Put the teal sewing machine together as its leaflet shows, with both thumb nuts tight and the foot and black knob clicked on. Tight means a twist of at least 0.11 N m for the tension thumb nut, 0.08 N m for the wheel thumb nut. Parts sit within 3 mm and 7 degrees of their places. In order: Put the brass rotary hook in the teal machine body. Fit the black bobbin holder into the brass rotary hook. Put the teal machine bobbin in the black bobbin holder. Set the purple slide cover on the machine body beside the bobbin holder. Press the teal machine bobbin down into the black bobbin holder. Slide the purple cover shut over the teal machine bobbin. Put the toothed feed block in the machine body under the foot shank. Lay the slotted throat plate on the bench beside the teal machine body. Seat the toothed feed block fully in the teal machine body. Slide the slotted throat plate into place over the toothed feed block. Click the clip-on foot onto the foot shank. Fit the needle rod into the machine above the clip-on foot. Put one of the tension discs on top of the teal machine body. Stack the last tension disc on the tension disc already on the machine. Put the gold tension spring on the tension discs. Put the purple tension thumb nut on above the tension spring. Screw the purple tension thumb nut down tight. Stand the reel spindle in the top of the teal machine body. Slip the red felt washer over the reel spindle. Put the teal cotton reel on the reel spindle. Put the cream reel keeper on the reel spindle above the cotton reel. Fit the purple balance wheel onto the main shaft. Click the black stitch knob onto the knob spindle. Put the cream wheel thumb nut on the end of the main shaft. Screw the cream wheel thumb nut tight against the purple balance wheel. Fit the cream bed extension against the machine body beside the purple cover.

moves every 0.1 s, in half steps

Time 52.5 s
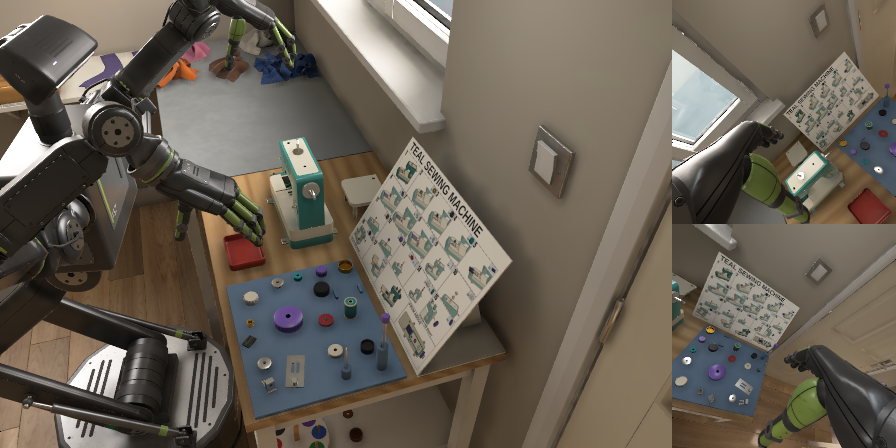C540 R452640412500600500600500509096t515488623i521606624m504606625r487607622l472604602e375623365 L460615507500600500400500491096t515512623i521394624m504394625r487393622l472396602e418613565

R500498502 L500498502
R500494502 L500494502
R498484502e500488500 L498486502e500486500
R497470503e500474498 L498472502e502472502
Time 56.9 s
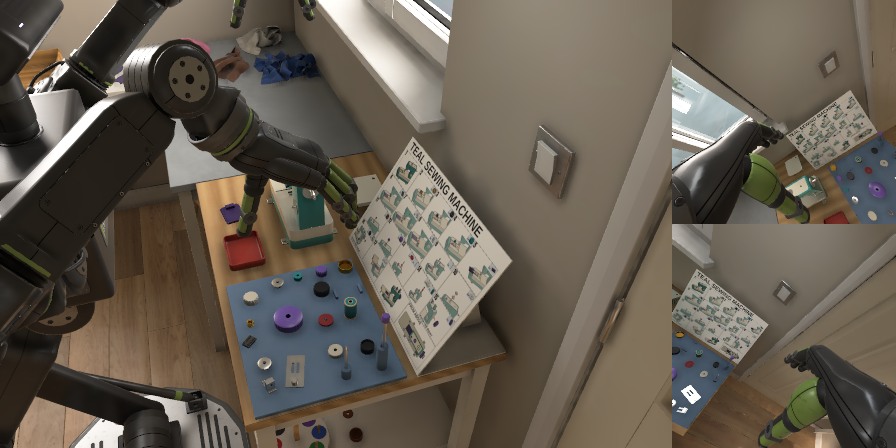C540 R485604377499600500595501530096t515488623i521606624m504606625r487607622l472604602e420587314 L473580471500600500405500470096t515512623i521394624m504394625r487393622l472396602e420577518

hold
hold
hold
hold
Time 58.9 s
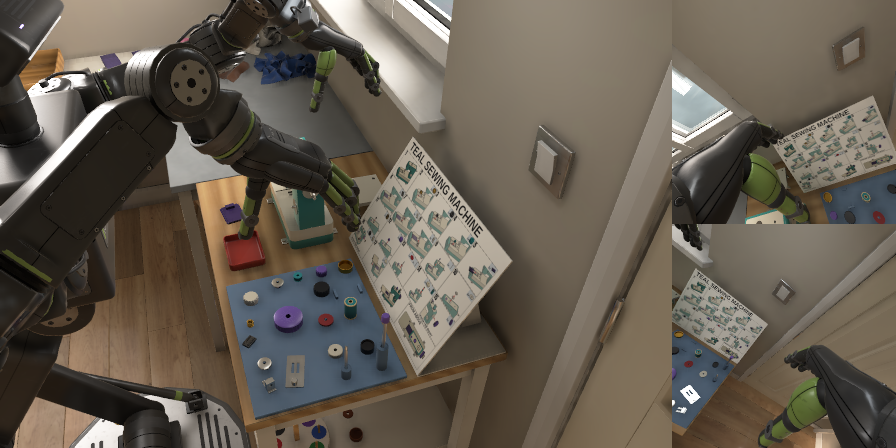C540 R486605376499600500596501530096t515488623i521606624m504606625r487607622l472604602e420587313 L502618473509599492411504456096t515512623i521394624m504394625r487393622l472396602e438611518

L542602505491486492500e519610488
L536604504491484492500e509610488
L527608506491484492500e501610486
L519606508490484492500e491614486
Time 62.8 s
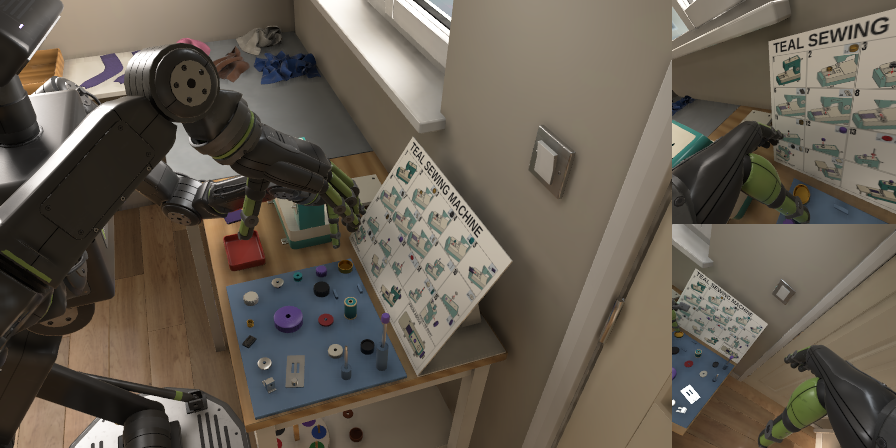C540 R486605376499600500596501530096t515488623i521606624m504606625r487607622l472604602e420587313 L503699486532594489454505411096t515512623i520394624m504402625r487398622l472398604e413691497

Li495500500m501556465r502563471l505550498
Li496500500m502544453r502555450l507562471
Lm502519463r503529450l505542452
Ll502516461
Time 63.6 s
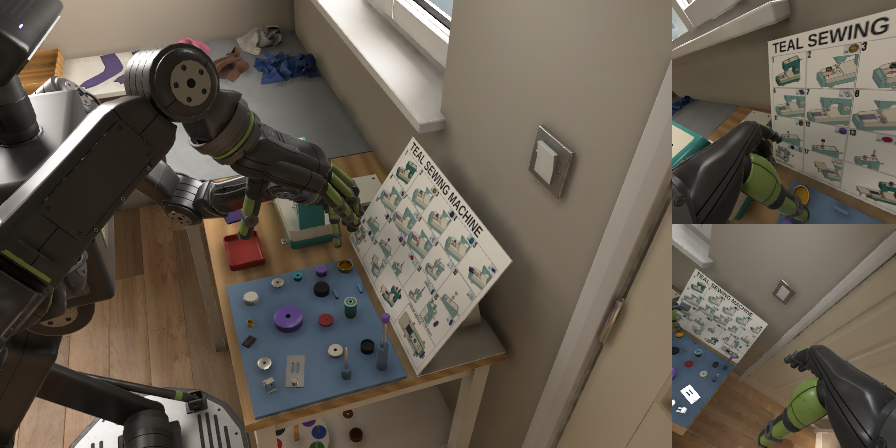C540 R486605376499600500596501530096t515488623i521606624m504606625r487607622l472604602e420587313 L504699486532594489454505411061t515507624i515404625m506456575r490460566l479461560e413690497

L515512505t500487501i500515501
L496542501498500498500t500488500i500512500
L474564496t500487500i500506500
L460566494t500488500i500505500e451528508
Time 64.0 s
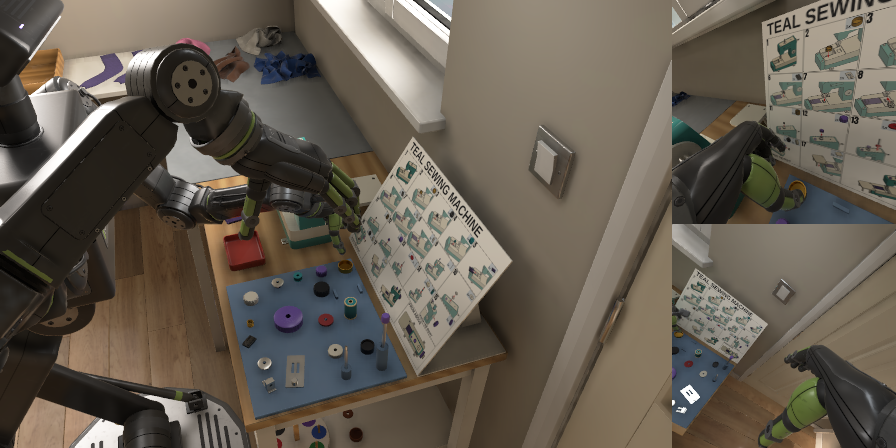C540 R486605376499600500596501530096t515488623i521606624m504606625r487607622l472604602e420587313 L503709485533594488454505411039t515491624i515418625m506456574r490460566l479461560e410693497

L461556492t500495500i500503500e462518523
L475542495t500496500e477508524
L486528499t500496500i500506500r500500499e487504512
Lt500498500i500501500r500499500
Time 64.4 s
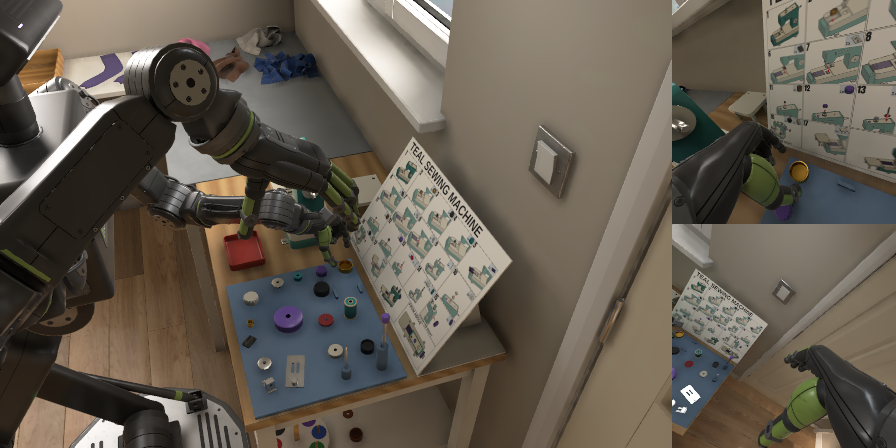C540 R486605376499600500596501530096t515488623i521606624m504606625r487607622l472604602e420587313 L498718484533594488454505411031t515486624i515422625m506456574r490460566l479461560e403696501

Lt500496500i500506500m500500499r500500499l500500499
Lt500501500i500498500m500501500r500500501l500501500
Lt500501500m500500501
Lm500500501
L498498500
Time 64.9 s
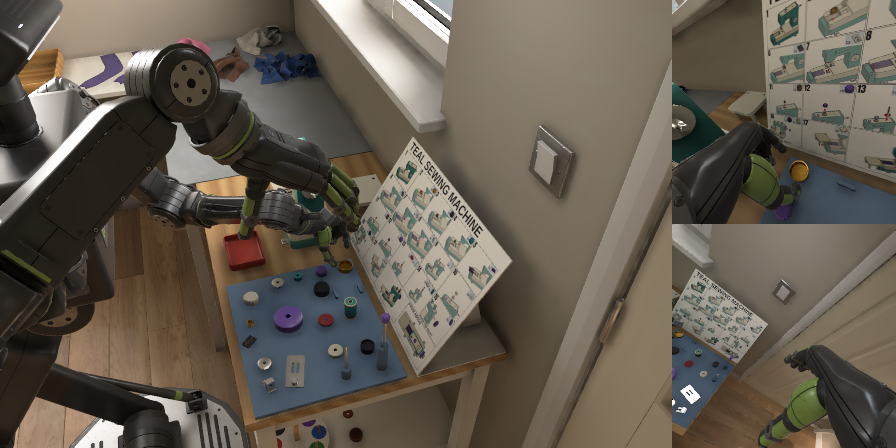C540 R486605376499600500596501530096t515488623i521606624m504606625r487607622l472604602e420587313 L498718484533594488454505411032t515486624i515421625m506457575r490460567l479461560e403696501

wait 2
L498498502
hold
L502502500
L509512496
L512520492
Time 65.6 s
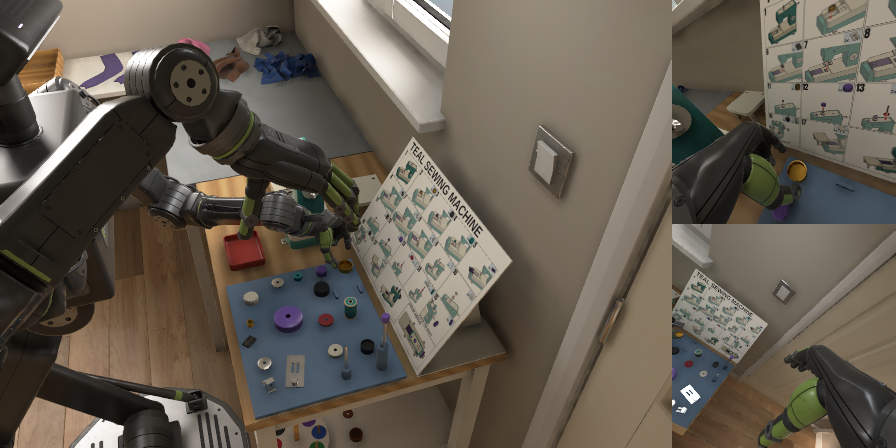C540 R486605376499600500596501530096t515488623i521606624m504606625r487607622l472604602e420587313 L499719484533594488454505411032t515486624i515421625m506457575r490460567l479461560e404695500

L510526494
L505526497
L500520498
L498510500
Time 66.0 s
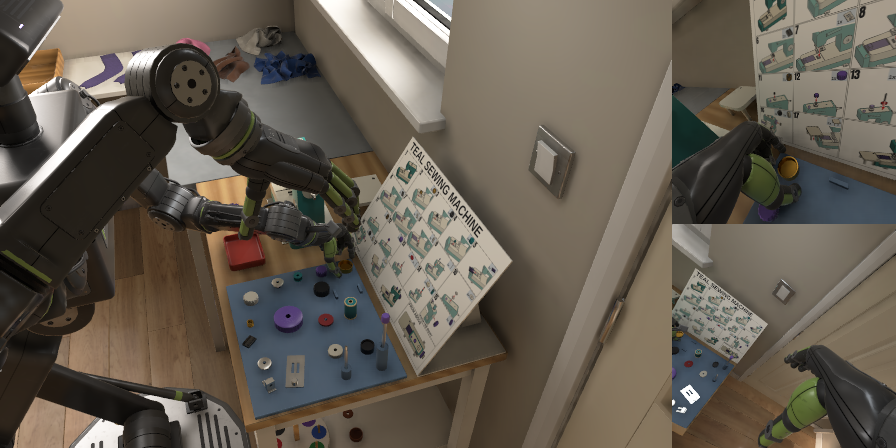C540 R486605376499600500596501530096t515488623i521606624m504606625r487607622l472604602e420587313 L501724483533594488454505411032t515486624i515421625m506457575r490460567l479461560e404696498

hold
L498500502
Lt500494500i500505500
hold
hold
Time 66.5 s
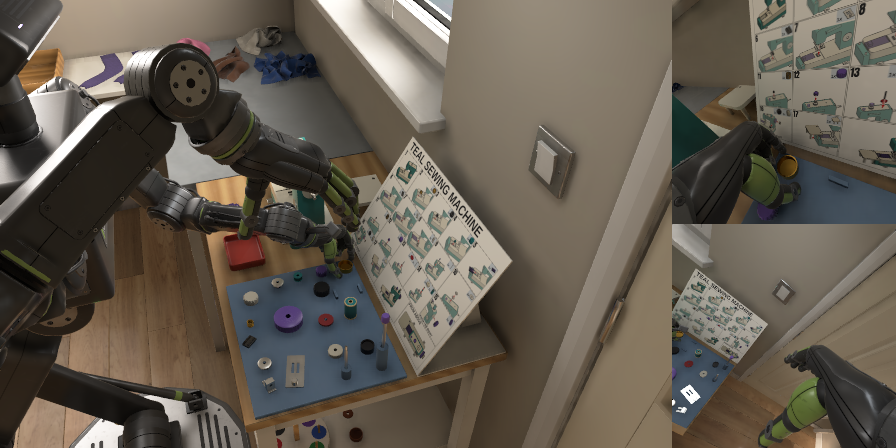C540 R486605376499600500596501530096t515488623i521606624m504606625r487607622l472604602e420587313 L501725482533594488454505411027t515483625i515424625m506457575r490460567l479461560e404696498

Lt500495500i500505500
Li499505500
Lt499496500
Lt499495500i500505500
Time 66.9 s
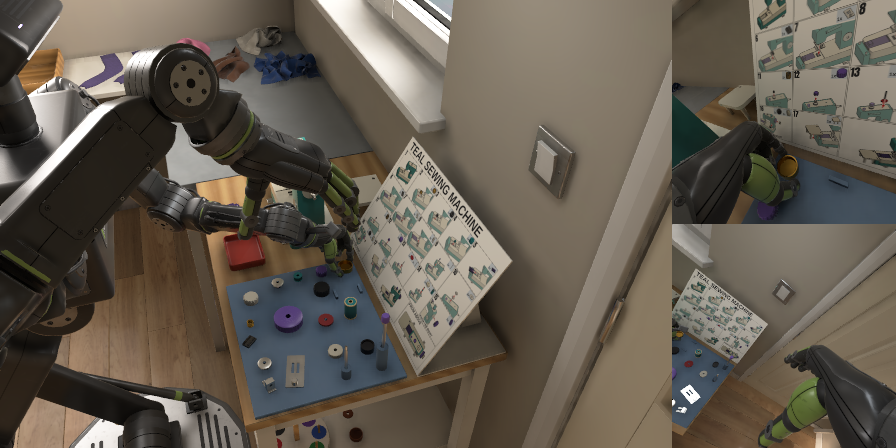C540 R486605376499600500596501530096t515488623i521606624m504606625r487607622l472604602e420587313 L501725482533594488454505411022t516480625i515429626m506457575r490460567l479461560e404696498

Lt499495500i500506500
Lt499495500i500506500
Lt499498499i500502499r500500499
Lt500492498i501507498m500500498l500499499
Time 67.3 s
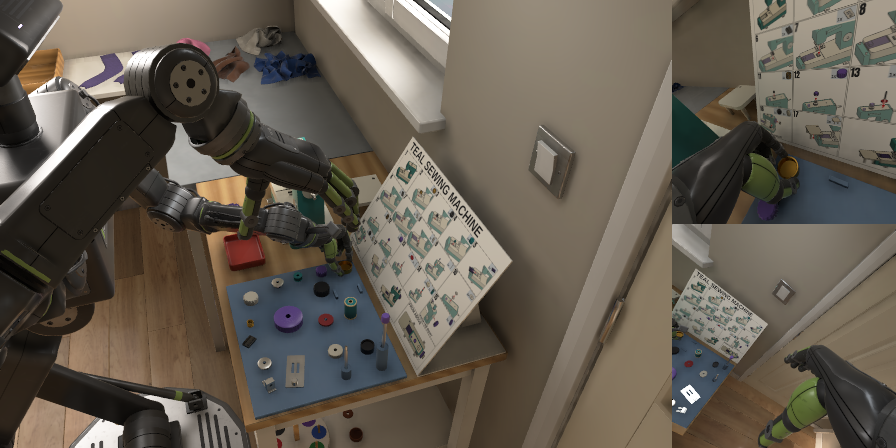C540 R486605376499600500596501530096t515488623i521606624m504606625r487607622l472604602e420587313 L501725482533594488454505411018t516477625i515432626m506457575r490460566l479461560e404696498

Lt500487497i502512497m500500497r500500497l501500497
Lt500484496i502514496r500500497
Lt500487497i501511497m500500497r500500497l501500497
Lt500488498i501510498m500500497r500500497l501500497
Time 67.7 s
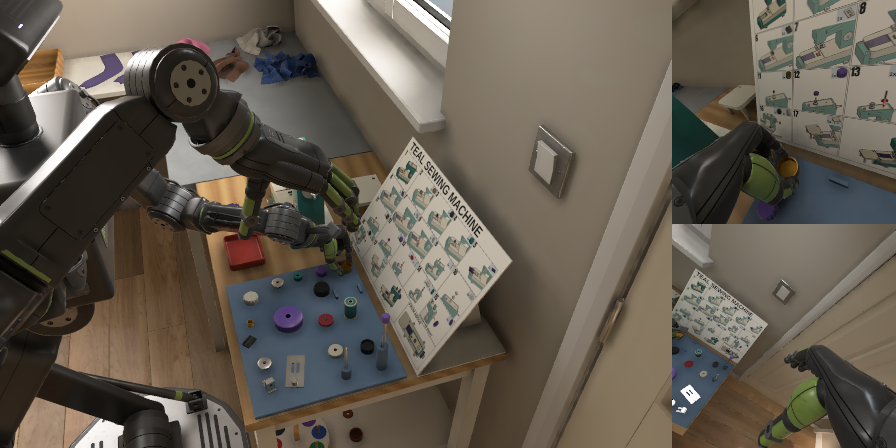C540 R486605376499600500596501530096t515488623i521606624m504606625r487607622l472604602e420587313 L501725482533594488454505411016t516476624i515433625m506456571r490460563l479461556e404696498

Lt500493499i501505499m500500497r500500497
Li501506499m500500497r500500497l500500498
L498496502m500500497l500499498
L495480497m500500497r500499498
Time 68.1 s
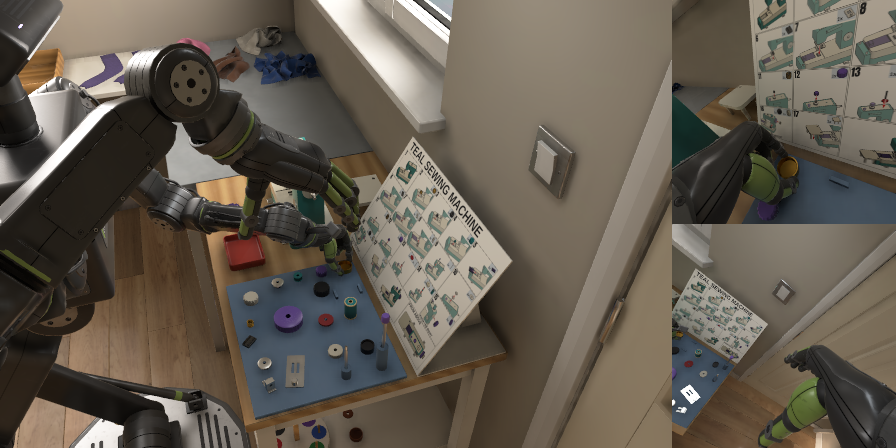C540 R486605376499600500596501530096t515488623i521606624m504606625r487607622l472604602e420587313 L501725482533594488454505411017t516476624i515432626m506456568r491460560l479461554e404696498

L486462489500504498500l500499499
L459458471500516498500m500499498l500499499e481508514
L430464456500528500500r499499499e458514526
L412474461498534500500i501508498e441516534
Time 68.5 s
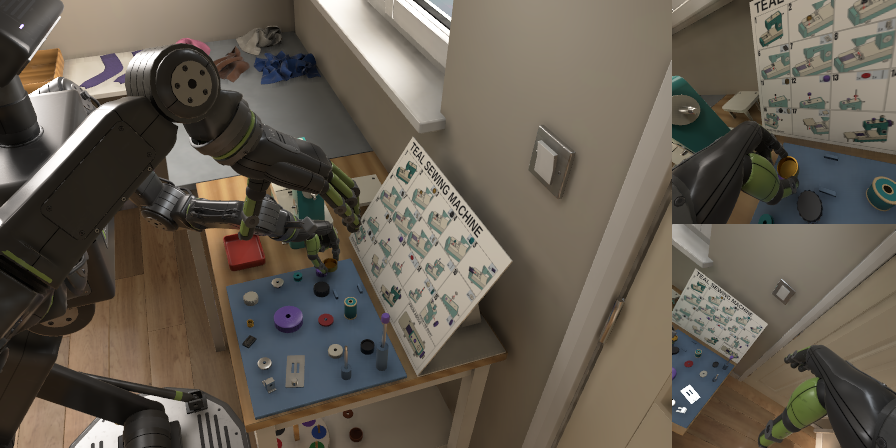C540 R486605376499600500596501530096t515488623i521606624m504606625r487607622l472604602e420587313 L490717475532593484442505419017t516476624i515432626m506455565r490459558l479459553e399698501

L407480474498538500500t500491498i501509498m500500499r499499499e431512546
L405484494500538502500t500489498i501510498r500499499l500499499e425504562
L409484513500538502500t501488497i502511497m500500498r500499498e422492575
L413486532500540500500t501486497i502513497l500499499e417478591
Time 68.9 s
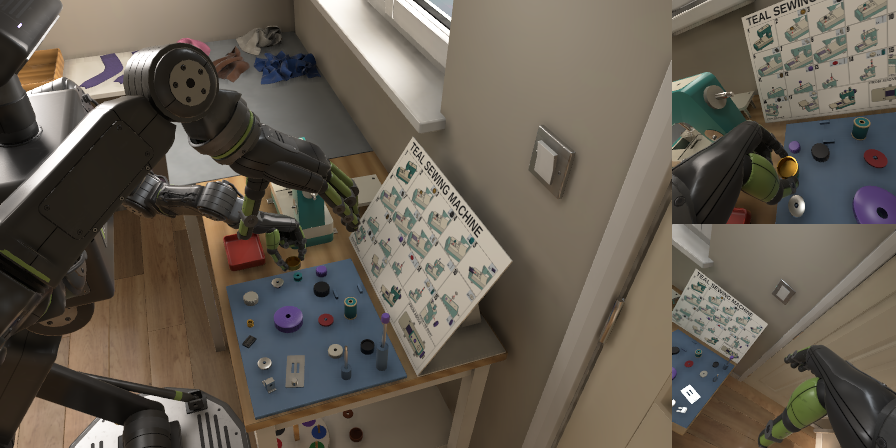C540 R486605376499600500596501530096t515488623i521606624m504606625r487607622l472604602e420587313 L470713475526593475421505438017t515476624i515433625m506455564r490458557l478458552e383698514

L419486546500538500500t501485497i502515496r500499499e415462602
L422486559498538502500r500499499
L428484568498538502500
L436484578500538500500i502514496
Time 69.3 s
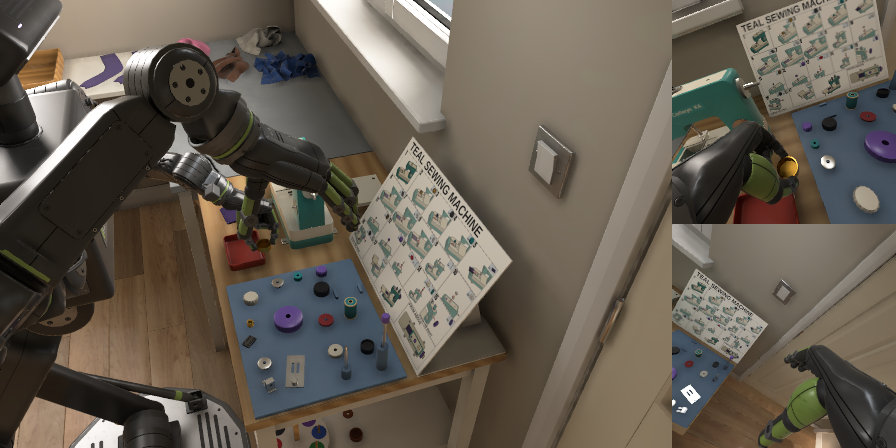C540 R485605376499600500596501530096t515488623i521606624m504606625r487607622l472604602e420587313 L453711488517594469407505463016t515476625i515433625m506455563r490457556l478458551e364686537

L441486583500538500500
L448486591498540500500
L456486591498538500500
L469486579498530500500
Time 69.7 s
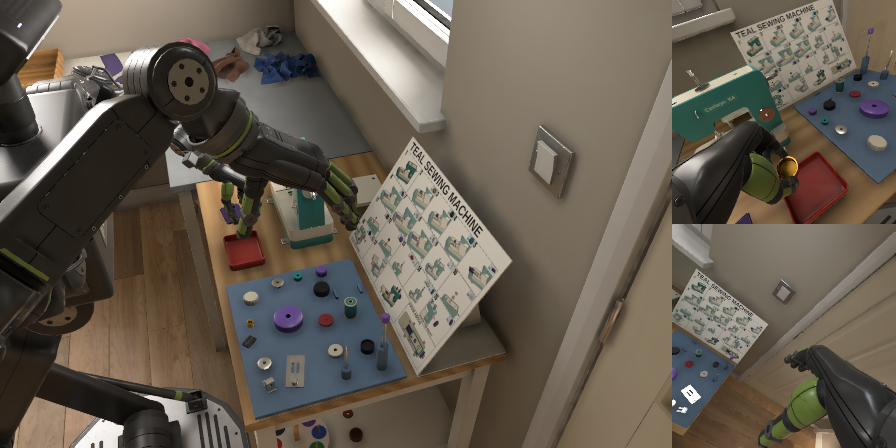C540 R485604376499600500596500530096t515488623i521606624m504606625r487607622l472604602e420587313 L442708507508594466401505491016t515476625i515433625m506455563r490457556l478458551e350652557

L477490567500524502500
L483492562500522502500
L485494558500522500500t501490498i502510498
L490494555500522500500t501494499i501506499
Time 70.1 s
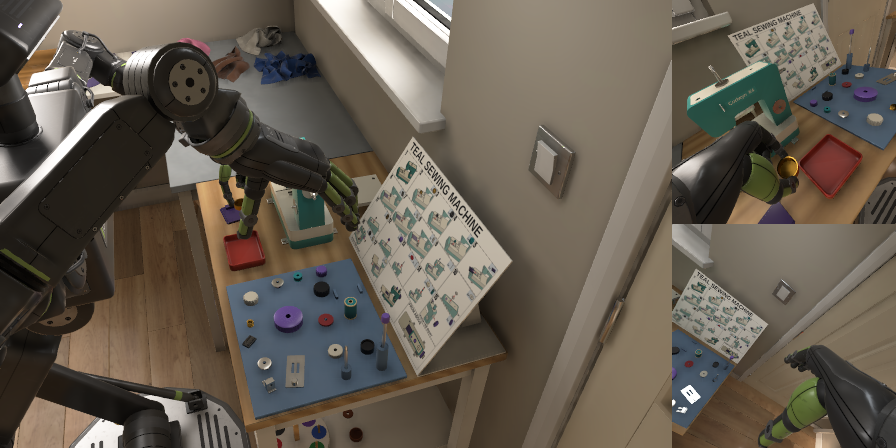C540 R485604376499600500596501530096t515488623i521606624m504606625r487607622l472604602e420587313 L438707520502594465400505507017t515476625i515433626m506455563r490457556l478458551e348633561

L491494553498522500500m500500501r500500501
L492494556498522500500m500500502l500501501
L498496567500528500500
L505496579500536500500
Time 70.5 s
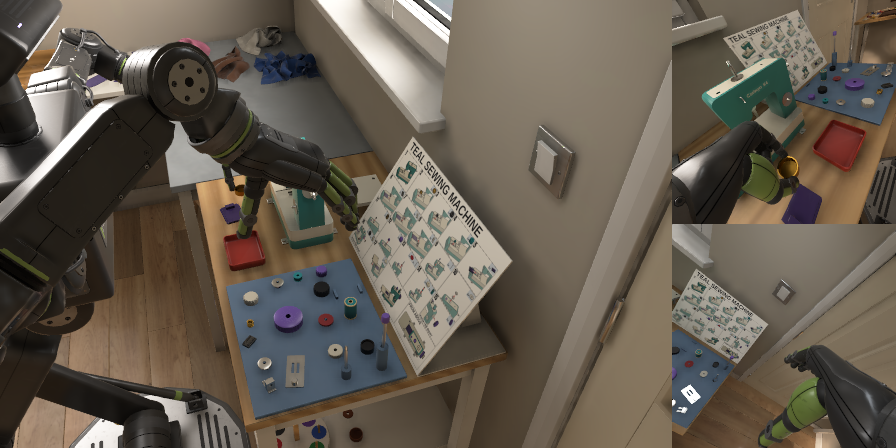C540 R485604376499600500596500530096t515488623i521606624m504606625r487607622l472604602e420587313 L437707534495594465404504526017t516476625i515432626m506455564r490457557l478459552e348631561

L518498580498538500500t500492498i501507498e529574498
L531502576498538500500t500491498i501509498
L549508568500538500500t500489497i501510497m500500499r500500499l501499499
L566514555502538500500t501488497i502512497
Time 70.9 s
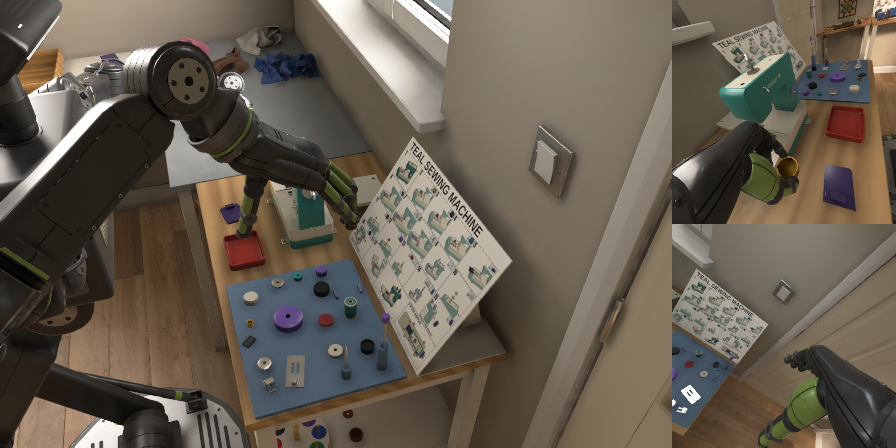C540 R485604376500600500596500530096t515488623i521606624m504606625r487607622l472604602e420587313 L445708550486593467415506552017t516476624i515433625m507455564r490457557l478458552e360650560

L586518537502532500500t501487497i502513497
L596518521502524500500t501485497i502514496m500500499
L582514507504514501500
L559508500504506501500
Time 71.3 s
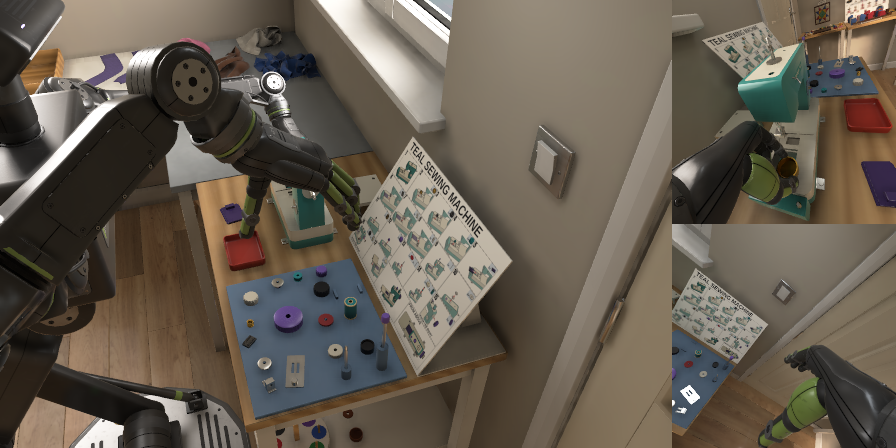C540 R486605376499600500596501530096t515488623i521606624m504606625r487607622l472604602e420587313 L464711555481593469424506564016t516476625i515433625m507455563r490457556l479458551e389660553

L529502500
Lt501488497i502512497
Lt501489497i502510497r500499499
L500500500t500494499i501506499
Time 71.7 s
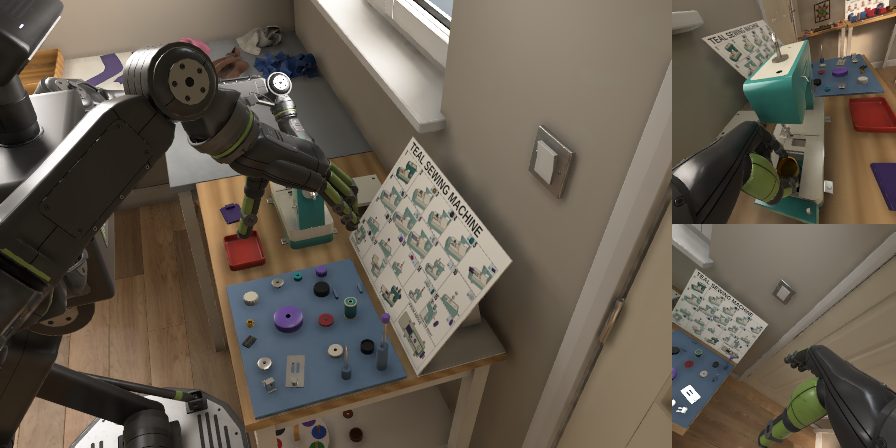C540 R485604376499600500596500530096t515488623i521606624m504606625r487607622l472604602e420587313 L466712555481594470424505565017t516476624i515433625m507455563r490457556l479458551e394660551

Lm500500501r499500500
L500498498r500501501l500501501
Lm500500502
hold
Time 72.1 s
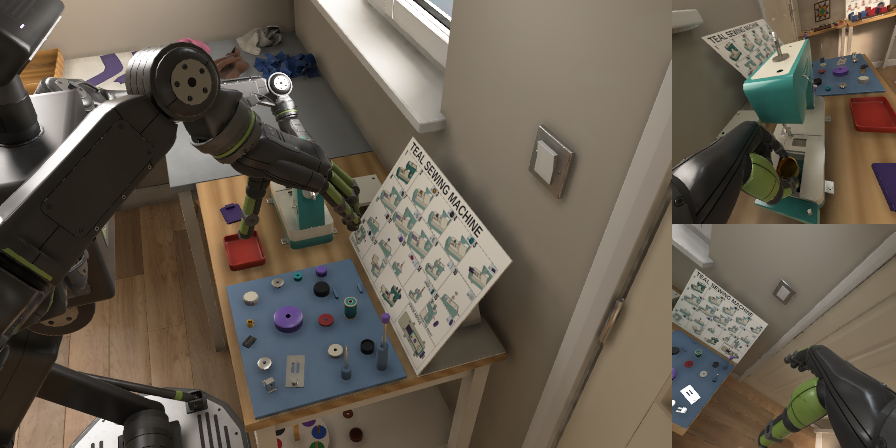C540 R486605376499600500596501530096t515488623i521606624m504606625r487607622l472604602e420587313 L466712555481594470424505565017t516476625i515432625m507456564r490458557l478459552e395660551

hold
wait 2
L498498498
hold
hold
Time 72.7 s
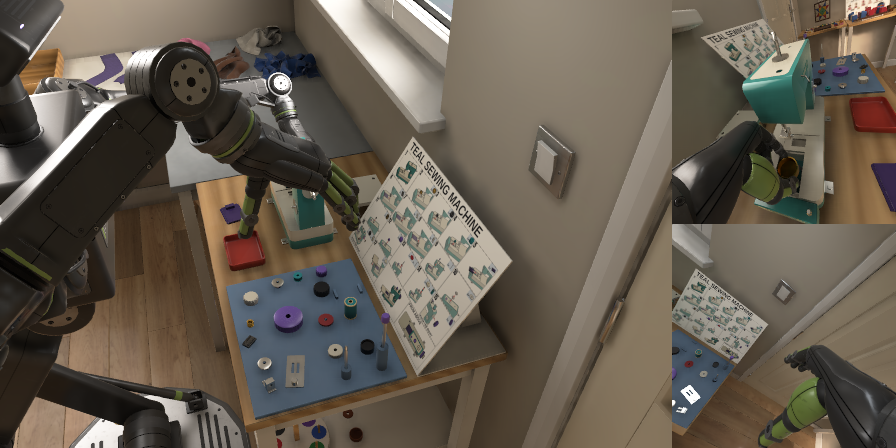C540 R486605376499600500596501530096t515488623i521606624m504606625r487607622l472604602e420587313 L466712555481594470424505565017t516476625i515432625m507456565r490458557l478459552e394660551

hold
L500498498
L501502496502500500500
L503504495
L503504495502500502500
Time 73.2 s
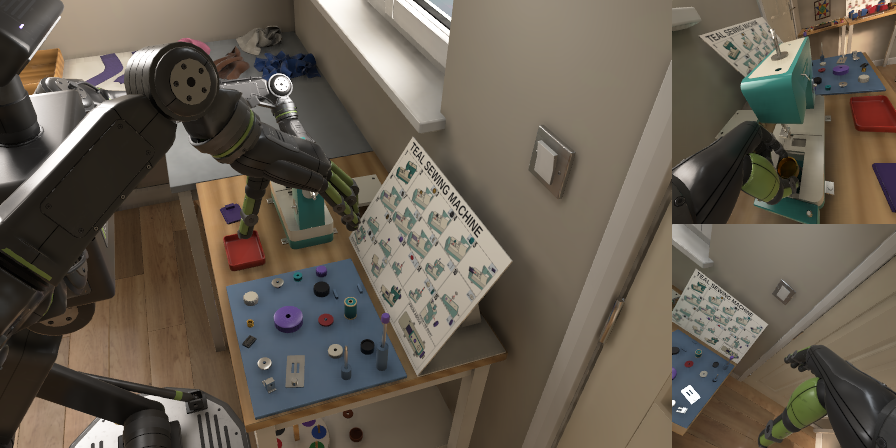C540 R486605376499600500596501530096t515488623i521606624m504606625r487607622l472604602e420587313 L466713554481594471424504565017t516476625i515432626m507456565r490458557l478459552e395660551

L501504494
L499506496
L498508500
L498508500
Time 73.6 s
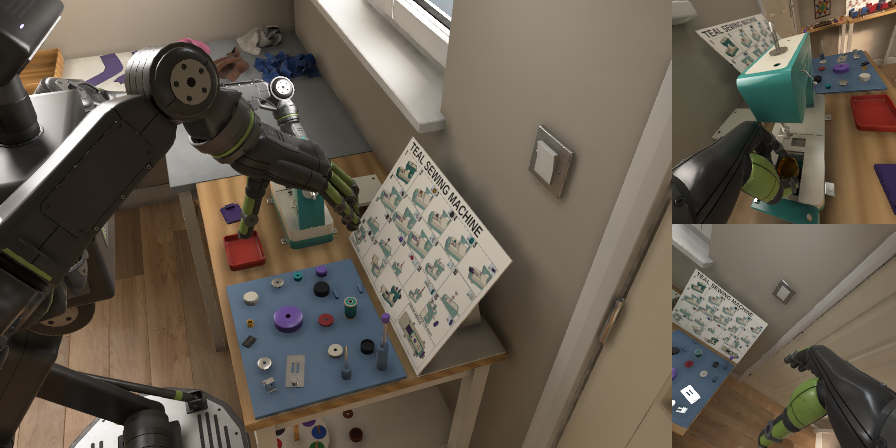C540 R486605376499600500596501530096t515488623i521606624m504606625r487607622l472604602e420587313 L467714553480594471424503565017t516476625i515432626m507456565r490458557l478459552e396661550

L498508500
L498508500
L500506500
L500506500
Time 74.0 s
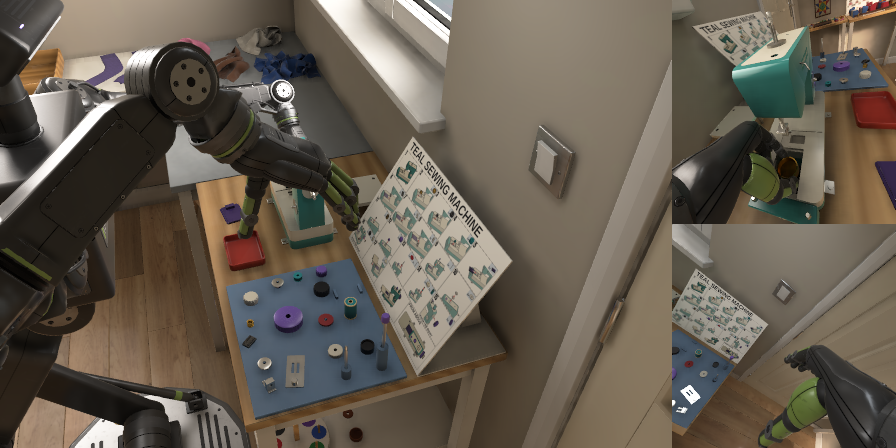C540 R486605376499600500596501530096t515488623i521606624m504606625r487607622l472604602e420587313 L467717553480594471424503565017t516476625i515432626m507456565r490458557l478459552e396661550

L498504500
hold
L498498500
hold
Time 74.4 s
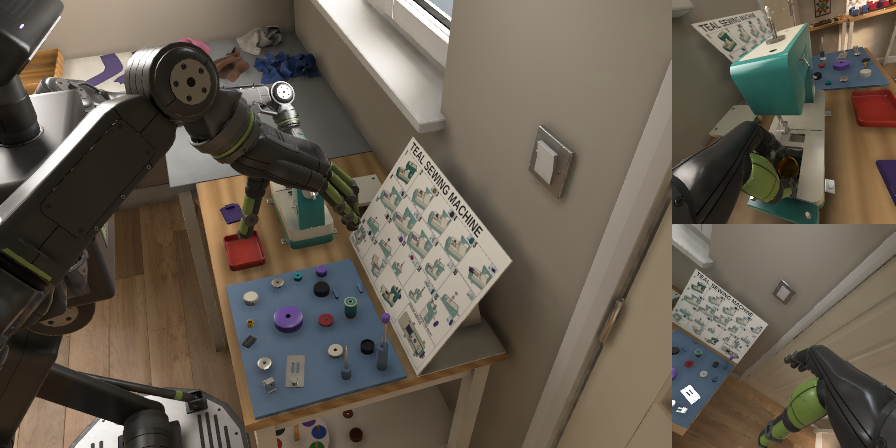C540 R486605376499600500596501530096t515488623i521606624m504606625r487607622l472604602e420587313 L467718554480594471424503565017t516476625i515432626m507456565r490458557l478459552e397662549

hold
Lt500497499i500503499
Lt500501500i500501500
Lt500502500i500498500
Lt500504500i500496500
Lt500504500i500495500
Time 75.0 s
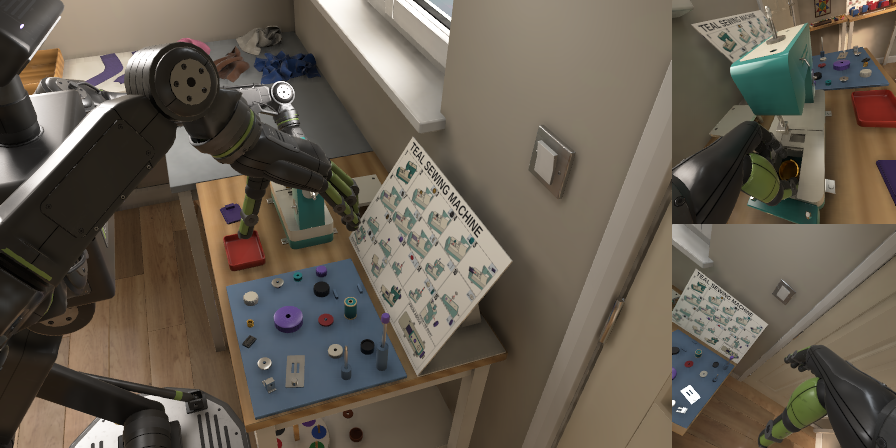C540 R486605376499600500596501530096t515488623i521606624m504606625r487607622l472604602e420587313 L467718554480594471424503565021t515479625i515430625m507455565r490458557l478459552e397662549

hold
Lt501504500
Li500497500
L498492500t501505500i500496500
L498480500t501506500
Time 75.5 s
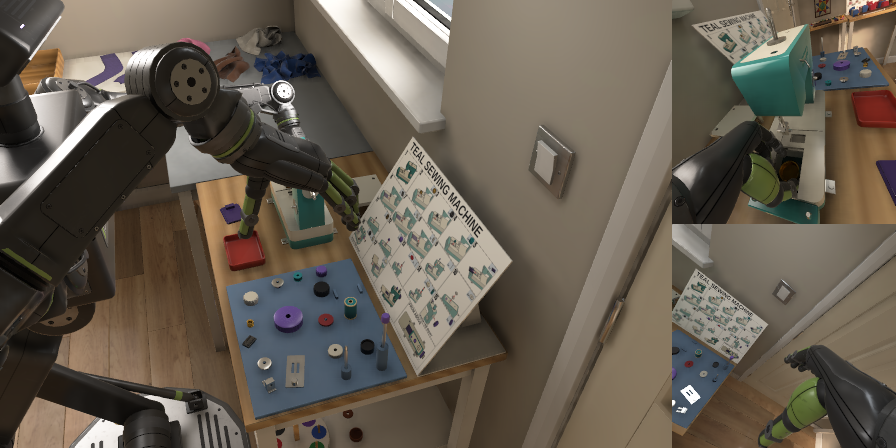C540 R486605376499600500596501530096t515488623i521606624m504606625r487607622l472604602e420587313 L467717554480594471424503565024t515480624i515427625m507455565r490458557l478459552e397661550

L494470501
L489468504i500499500
L489476506t502501501m500500501r500500501l500500501
Lt500497500i500501500m500501504r500501502
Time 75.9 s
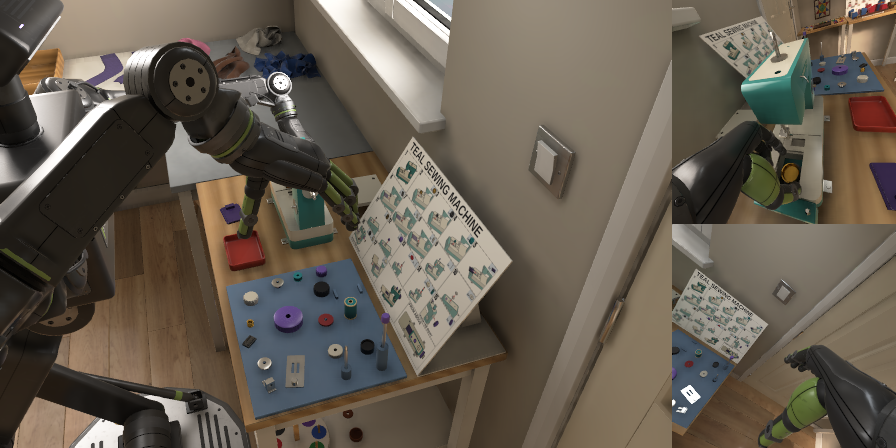C540 R485604376499600500596501530096t515488623i521606624m504606625r487607622l472604602e420587313 L465711555480594472424503565028t516484625i515425625m507456566r490458558l478459552e394660551

L498496500t499496500m500500506r500502506l501503503
Lm500500506l501502505
Lt499498500m500500505r500500504l500500504
Lr500499503l500500503
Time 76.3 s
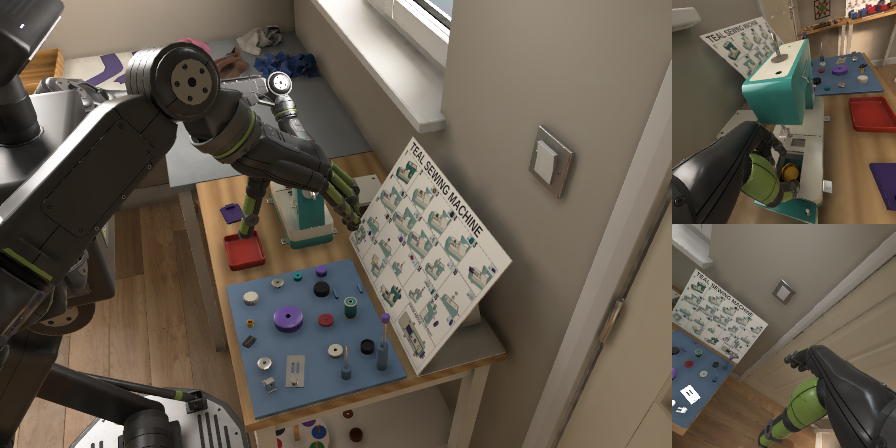C540 R486605376499600500596501530096t515488623i521606624m504606625r487607622l472604602e420587313 L466711554480594471424503565024t515480624i515426625m507456573r490459563l478461557e394660551

Lr500500502l500500502
Lm500500501r500500502l500500502
Ll500500502
Lr500500501
hold
L486494499t500503500i500497500
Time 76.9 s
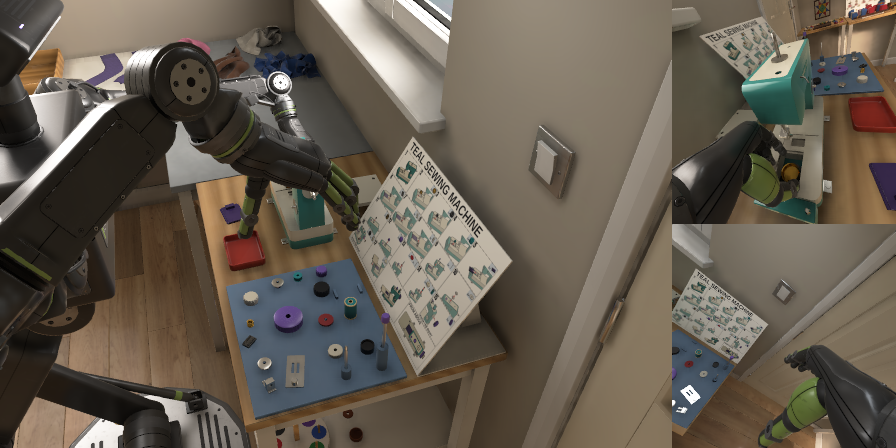C540 R486605376499600500596501530096t515488623i521606624m504606625r487607622l472604602e420587313 L465711554480594471424503565024t515480624i515426625m507456574r490459566l478461560e394660551

L463488500e455492517
L438476501500496500500i500498500
L420460499500492500500t500501500
L415446486500488500500
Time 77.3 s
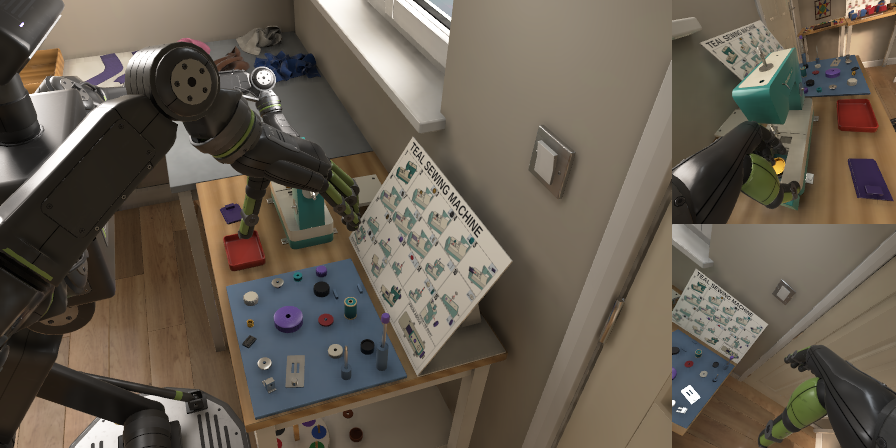C540 R486605376499600500595501530096t515488623i521606624m504606625r487607622l472604602e420587313 L456708555480594471423503563028t515483624i515424625m507456574r490459566l478461560e378657557

L425434468498484498500
L444434445498484500500
L465438423498486500500
L485448407498486500500
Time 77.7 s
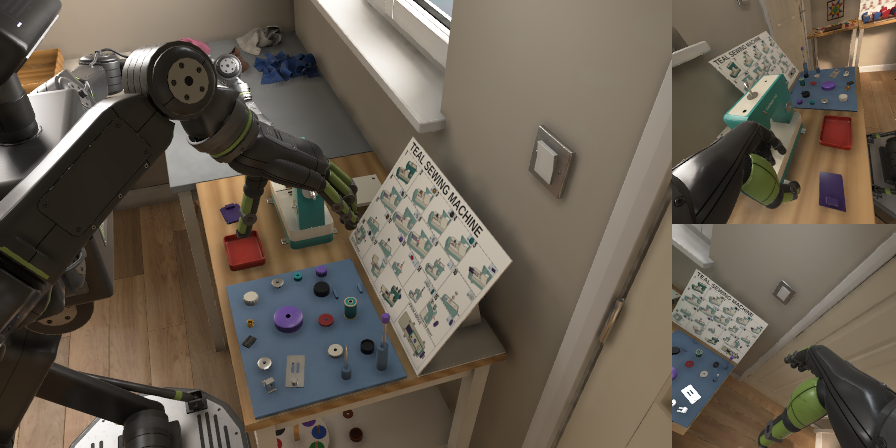C540 R485604376499600500596501530096t515488623i521606624m504606625r487607622l472604602e420587313 L441693544485594469415504553028t515483624i515424625m507456574r490459566l478461560e357643561

L499458400498486500500
L510468398498488500500
L518476396500488500500
L526482397500490500500
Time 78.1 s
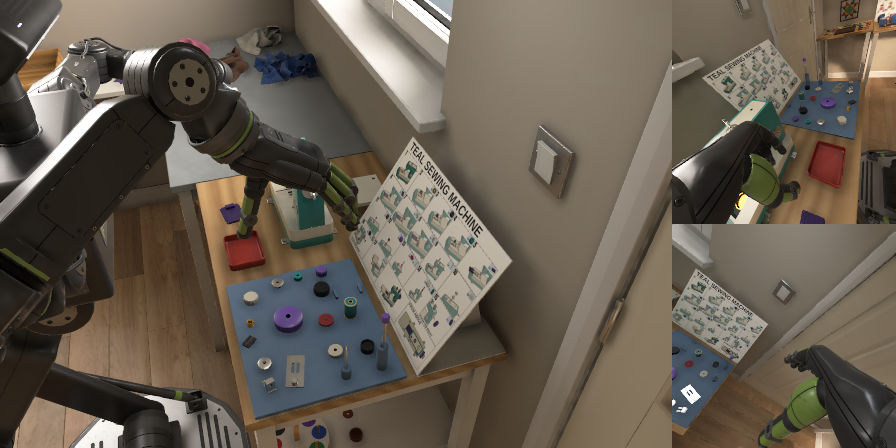C540 R485604376499600500596501530096t515488623i521606624m504606625r487607622l472604602e420587313 L442687524487594468411504546028t515483624i515424625m507456574r490459566l478461560e354639561

L532488398498490498500e544544497
L536492399498490498500
L540496400498492500500
L544500401500492500500
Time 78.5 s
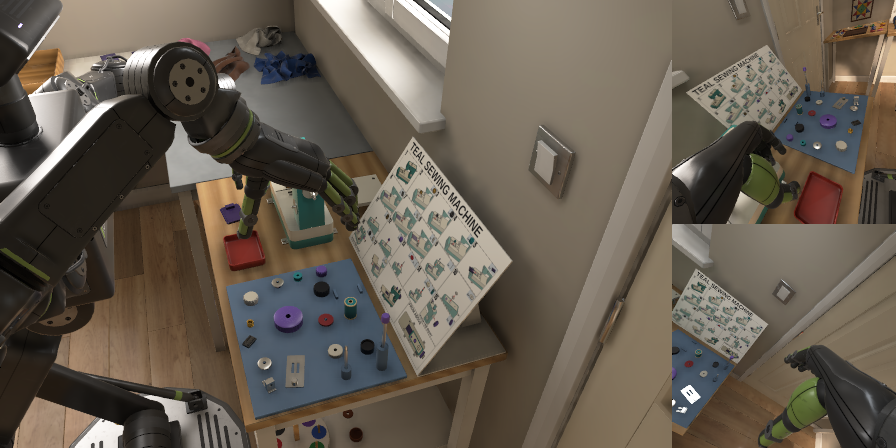C540 R485604376499600500596501530096t515488623i521606624m504606625r487607622l472604602e420587313 L449685502490594467408504540028t515483624i515424625m507456574r490459566l478461560e366651560

L547504404500492500500
L549506406500492498500
L550510409500492498500
L552514409500494500500
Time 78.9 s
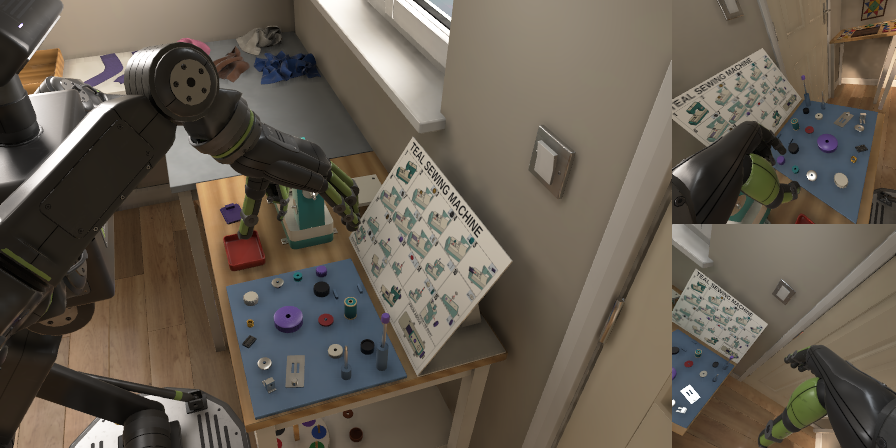C540 R486605376499600500596501530096t515488623i521606624m504606625r487607622l472604602e420587313 L460686481492594467406505535028t515483624i515424625m507456574r490459566l478461560e387664551

L556518412500494500500
L557520414500494498500
L560522419500494498500
L562524421498494498500
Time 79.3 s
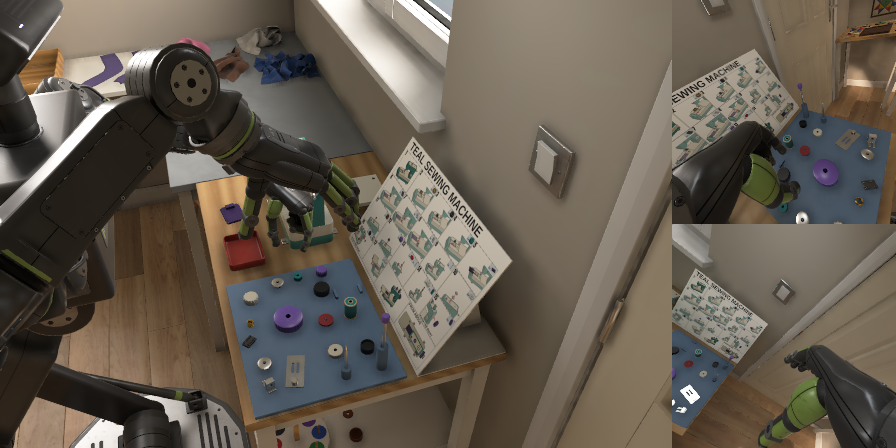C540 R486605376499600500596501530096t515488623i521606624m504606625r487607622l472604602e420587313 L473690461493594466405504531028t515483624i515424625m507456574r490459566l478461560e406673537

L563530426498494498500
L566534430500494498500
L570536433500494498500
L571540438500494498500
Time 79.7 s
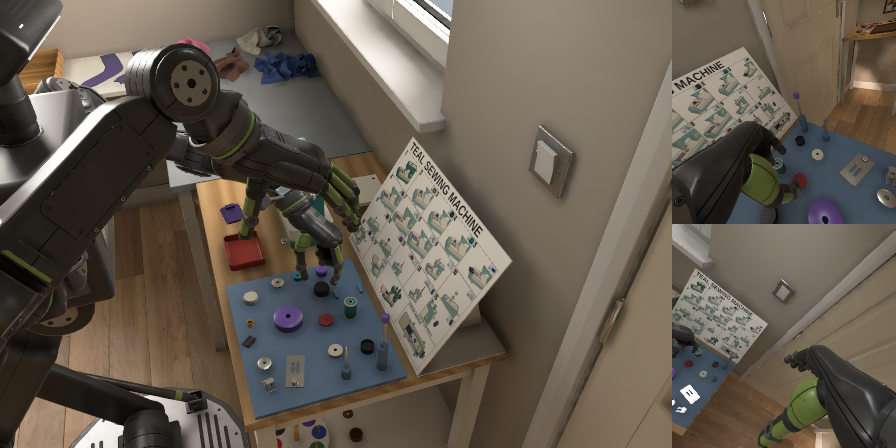C540 R486605376499600500596501530096t515488623i521606624m504606625r487607622l472604602e420587313 L490698443495594466404505526028t515483624i515424625m507456574r490459566l478461560e418677520

L571544444
L572550450500496498500
L570556458498494498500
L558556469
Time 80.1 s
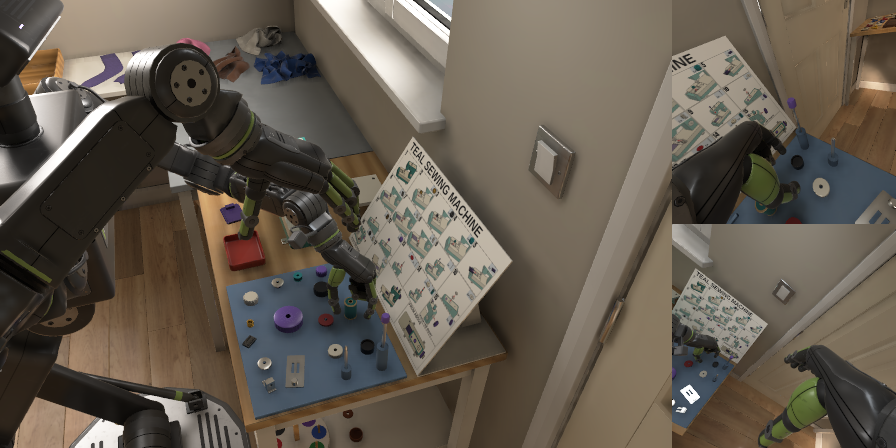C540 R486605376499600500596501530096t515488623i521606624m504606625r487607622l472604602e420587313 L504707432496594466403504524028t515483624i515424625m507456574r490459566l478461560e427676503

L538550484500496498500
L522534494
L506516501
hold
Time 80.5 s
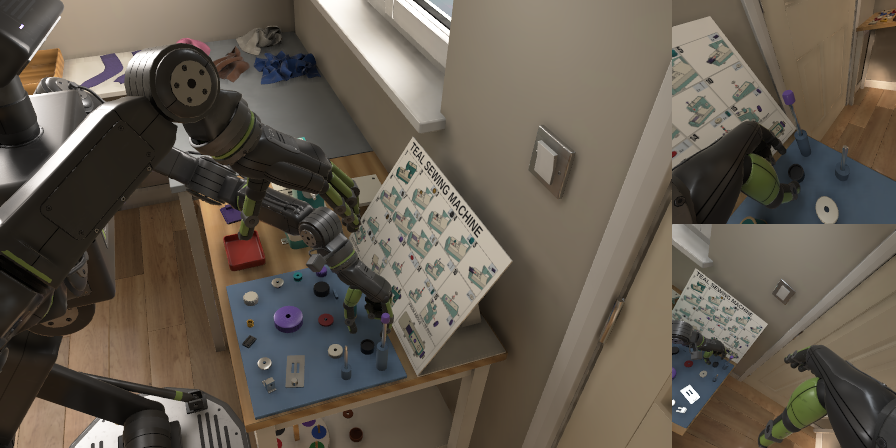C540 R486605376499600500596501530096t515488623i521606624m504606625r487607622l472604602e420587313 L512717427497594466403505522028t515483624i515424625m507456574r490459566l478461560e428676497

hold
hold
hold
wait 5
L499496504
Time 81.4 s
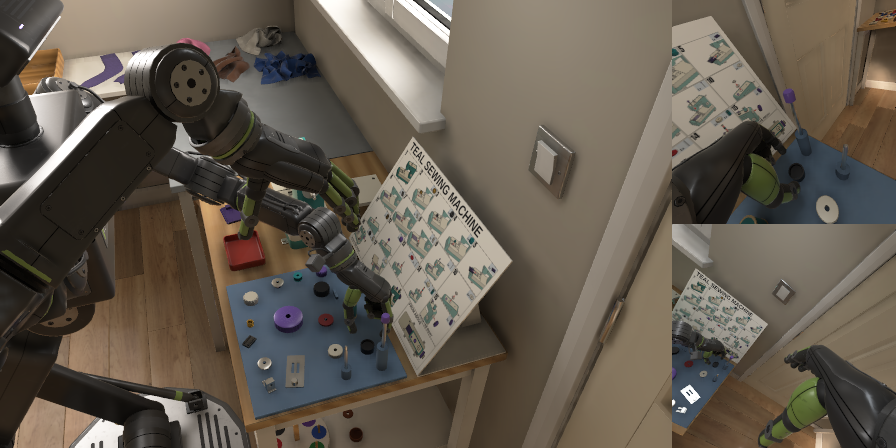C540 R486605376499600500596501530096t515488623i521606624m504606625r487607622l472604602e420587313 L512717428498594466403505522028t515483624i515424625m507456574r490459566l478461560e428677497

hold
hold
hold
L495516493e501498496
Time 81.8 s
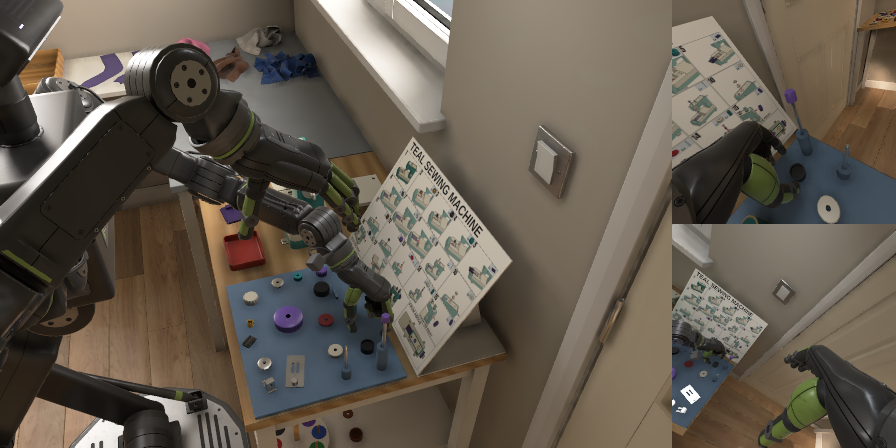C540 R486605376499600500596501530096t515488623i521606624m504606625r487607622l472604602e420587313 L512717428498594466403505522028t515483624i515424625m507456574r490459566l478461560e428676497

L493532486498500500500e503498495
L494532489e505496497
L497526497
L500514502
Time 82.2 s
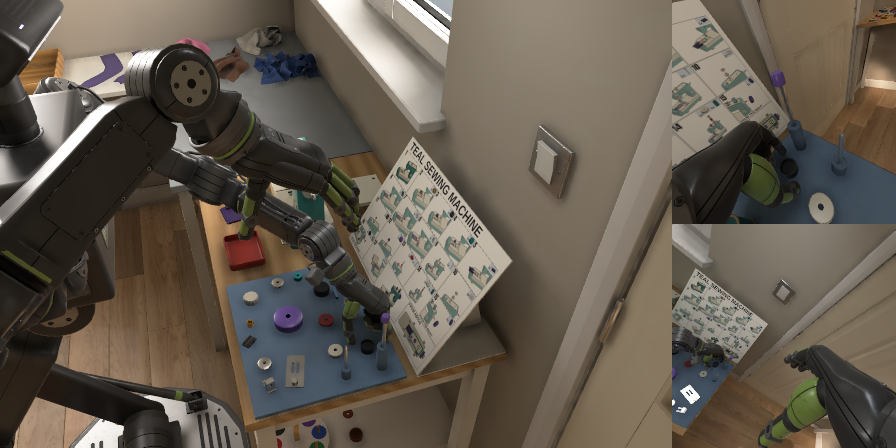C540 R486605376499600500596501530096t515488623i521606624m504606625r487607622l472604602e420587313 L511724426497594465403505522028t515483624i515424625m507456574r490459566l478461560e429676497

hold
L498496502
Lt500495500i500505500
hold
Lt500495500i500505500
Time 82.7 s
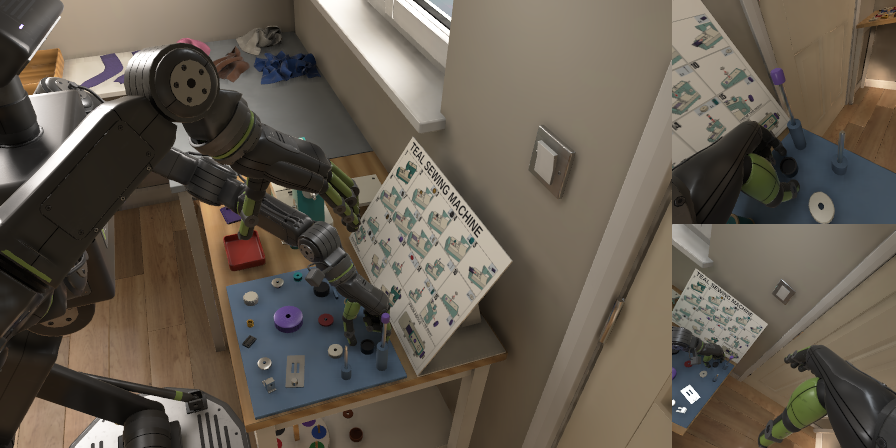C540 R486605376499600500596501530096t515488623i521606624m504606625r487607622l472604602e420587313 L511724426498594465403505522023t515480624i515427625m507456574r490459566l478461560e429676496

Lt500495500i500505500
Lt500496500i500505500
Lt500496500i500505500
Lt500496500i500505500
